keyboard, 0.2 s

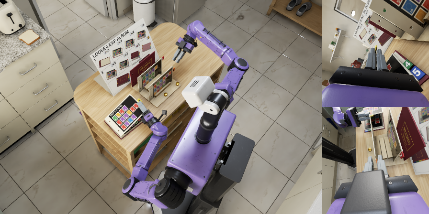R 132 1263 1050, -50 64 -58, -74 4 68, 16. L -73 1357 795, -55 -6 83, 22 95 21, 7. Base. Camera 1453, 3 87 50, 100 -3 0

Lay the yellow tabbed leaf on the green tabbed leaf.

L> f5 x7
